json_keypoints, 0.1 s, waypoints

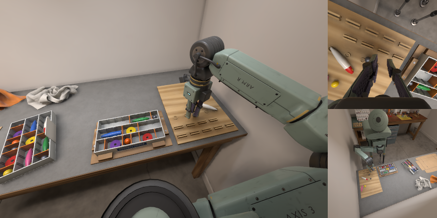R 541 -215 881, 0 1 -100, -39 92 1, 24. Base. Head -14 46. Camera 234 -20 1261, 67 -17 -72, -24 -97 0
{"arm": {"points": [541.8, -216.0, 1000.8, 549.9, -235.1, 880.6, 533.0, -194.8, 881.0]}, "base": [0.0, 0.0, 0.000], "head": [-0.245, 0.803]}

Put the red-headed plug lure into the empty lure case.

{"arm": {"points": [563.4, -322.8, 998.8, 575.4, -341.6, 878.9, 552.2, -304.5, 878.8]}, "base": [0.5, -0.2, 0.001], "head": [-0.232, 0.796]}
